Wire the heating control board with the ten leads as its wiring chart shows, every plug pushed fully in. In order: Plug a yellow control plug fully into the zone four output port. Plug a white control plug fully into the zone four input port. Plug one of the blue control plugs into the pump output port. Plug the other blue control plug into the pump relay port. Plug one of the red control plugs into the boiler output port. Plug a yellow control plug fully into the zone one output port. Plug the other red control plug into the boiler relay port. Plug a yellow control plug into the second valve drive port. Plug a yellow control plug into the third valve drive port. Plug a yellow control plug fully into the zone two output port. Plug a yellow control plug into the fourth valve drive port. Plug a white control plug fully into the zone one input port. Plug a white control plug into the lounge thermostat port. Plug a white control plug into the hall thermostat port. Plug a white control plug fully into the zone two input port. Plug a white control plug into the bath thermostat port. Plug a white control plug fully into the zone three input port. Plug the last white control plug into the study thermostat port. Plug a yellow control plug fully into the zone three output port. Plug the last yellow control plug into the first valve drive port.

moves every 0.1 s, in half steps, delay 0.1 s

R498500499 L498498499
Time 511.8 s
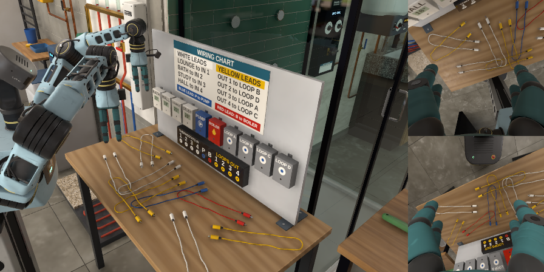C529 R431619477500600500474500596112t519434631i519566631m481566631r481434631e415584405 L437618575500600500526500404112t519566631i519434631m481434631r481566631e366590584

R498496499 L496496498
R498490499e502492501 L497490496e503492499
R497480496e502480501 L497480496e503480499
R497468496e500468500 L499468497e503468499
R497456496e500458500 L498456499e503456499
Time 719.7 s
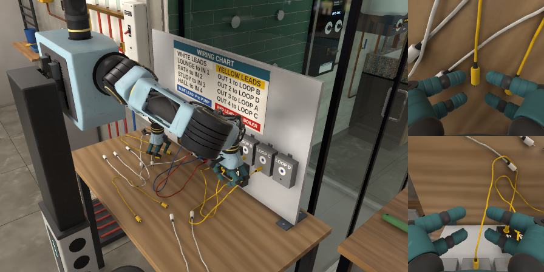C529 R524669475503600502438500578025t519480610i519520609m481520609r481480609e503584406 L450717589500600500545500589024t519520609i519480609m481480609r481520609e384620592

L504532495
L500522497
hold
hold
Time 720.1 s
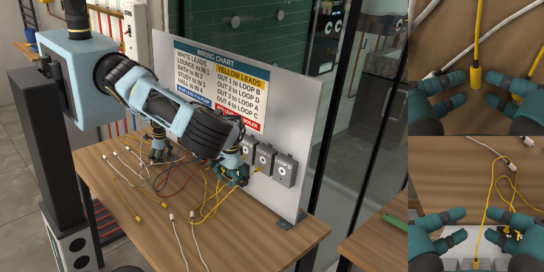C529 R524669475504600503438500578025t519480610i519520609m481520609r481480609e503584406 L452722588500600500545500589024t519520609i519480609m481480609r481520609e388623589

hold
hold
Lt500496501i500504501m500505501r500495501
hold
Lt500496501i500504501
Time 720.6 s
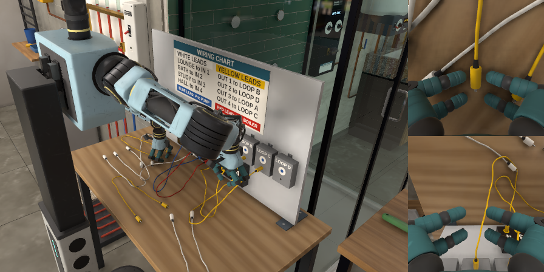C529 R524669475503600503438500578025t519480610i519520609m481520609r481480609e503584406 L452722588501600500545500589023t519519609i519480608m481481609r481519609e389623589

Lt500495500i500505500m500505500r500495500
Lt500495500i500505500m500505500r500495500
Lt500495500m500505500r500495500
Lt500501501i500499501m500504501r500495501
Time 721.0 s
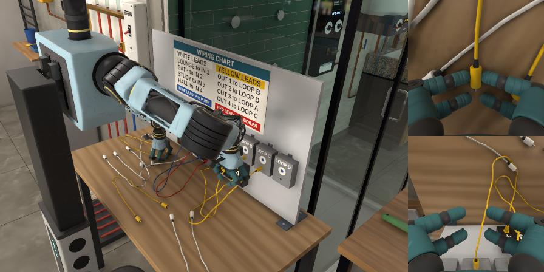C529 R524669475503600503438500578025t519480610i519520609m481520609r481480609e503584406 L452722588501600500545500589011t519513608i519486608m481487609r481513609e389623589

Lm500505500r500495500
Lm500505500r500495500
Lm500505500r500496500
Lt500495497i500507496m500506495r500494495
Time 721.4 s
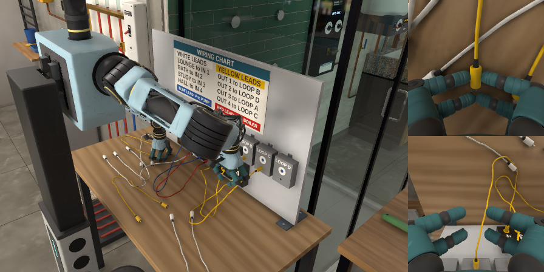C529 R524669475503600503438500578025t519480610i519520609m481520609r481480609e503584406 L452722588501600500545500589011t519513608i519486608m481493609r481507609e389623588

Lt500490493i500515489m500512488r500488488
L497504500t500487489i500519483m500516482r500483482
Lt500488491i500518485m500515484r500484484
Lm500515486
